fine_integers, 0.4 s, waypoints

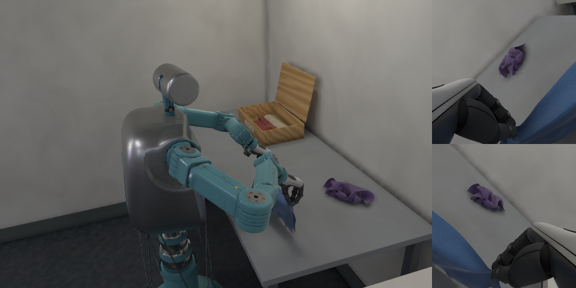R 436 -255 163, -2 0 -100, 100 1 -2, 0, tips 16 41 125, 22 51 126, 6 48 125. L 436 -7 158, -2 1 -100, -100 -1 2, 0, tips 16 -40 125, 20 -51 125, 6 -48 125. Base. Camera -70 -1240 963, 21 87 -44, 96 -27 -8
43628,-25547,16281,-22014,-22176,156,0,1625,4109,12498,2172,5103,12589,627,4816,12472,43558,-670,15825,22210,-22082,-381,0,1567,-3997,12490,2045,-5074,12547,648,-4772,12510,0,0,0

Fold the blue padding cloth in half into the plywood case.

43627,-25565,16277,-22020,-22176,164,36,1893,7164,11046,1886,3027,11597,523,3992,12014,43563,-672,15800,22211,-22087,-384,44,1929,-7005,11044,1934,-3239,11656,505,-3885,11991,1,2,0
